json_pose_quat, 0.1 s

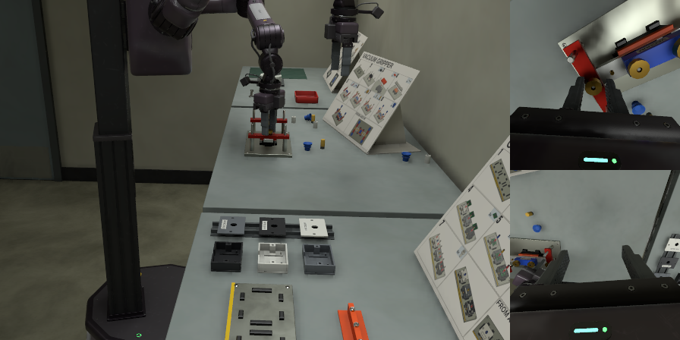R 494 -351 1155, 0 0 -100, -10 -100 0, 79. L 364 -133 929, 0 0 -100, 74 67 0, 31. Base. Camera -57 -1633 1390, 23 91 -36, 97 -24 2
{"right": {"position": [0.494, -0.351, 1.155], "rotation": [0.000, 0.999, -0.049, 0.000], "gripper": 0.079}, "left": {"position": [0.364, -0.133, 0.929], "rotation": [0.001, 0.407, 0.913, 0.001], "gripper": 0.031}, "base": [0.000, 0.000, 0.000]}

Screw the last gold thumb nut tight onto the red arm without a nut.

{"left": {"position": [0.363, -0.133, 0.929], "rotation": [0.001, 0.268, 0.963, 0.002], "gripper": 0.000}}
